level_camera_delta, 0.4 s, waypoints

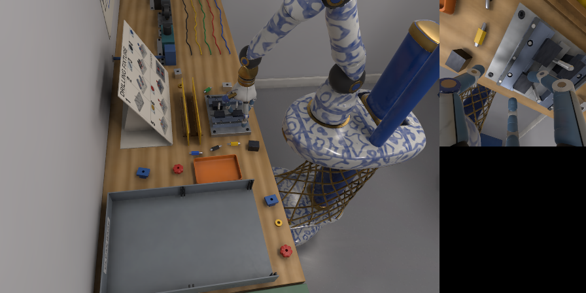R 144 843 815, 0 100 -4, -16 3 99, 75, tips 0 -61 147, 33 19 147, -33 19 147. Base. Camera 910, 6 79 61, 100 -7 0

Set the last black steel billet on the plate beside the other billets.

R554501376503521499501t500500500i501500501m501500500 B500500500
